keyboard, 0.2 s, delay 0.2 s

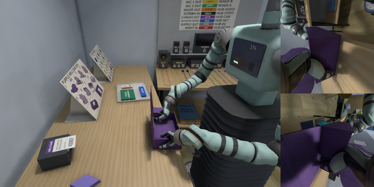R 85 572 728, -76 65 0, 3 3 -100, 0, tips 12 31 103, 17 41 104, 2 41 103. L 87 568 523, -70 71 -5, 0 -7 -100, 5, tips 10 -30 103, 18 -47 104, 4 -48 104. Base. Camera 590, -1 48 88, 100 2 0

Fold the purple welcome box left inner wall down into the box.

R> r4 thumb -2 -17 6 index 1 14 7 middle -1 6 2 L> d1 w1 k1 q1 x5 thumb 2 -15 -10 index 0 11 -6 middle 0 5 -3
